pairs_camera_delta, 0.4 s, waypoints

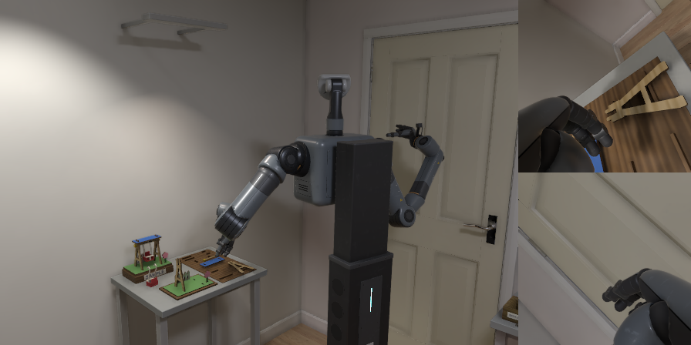R 643 -195 2017, -78 -14 61, 62 -34 71, 96, tips 17 -13 122, 29 106 123, 6 107 125, -18 107 121. L -166 356 1860, -41 91 5, -35 -10 -93, 47, tips 16 -15 124, 26 -78 125, 6 -78 125, -13 -40 67. Base. Camera 776, 0 -98 -18

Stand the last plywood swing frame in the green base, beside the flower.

R: position x=+0 y=+0 z=+0 | L: position x=+39 y=+1 z=+48 rotation rx=-1.8 ry=+20.2 rz=-19.6 grip=+1 thumb thumb_x=+0 thumb_y=+0 thumb_z=+0 index index_x=+1 index_y=+0 index_z=+0 middle middle_x=+0 middle_y=+0 middle_z=+0 ring ring_x=+0 ring_y=+0 ring_z=+0
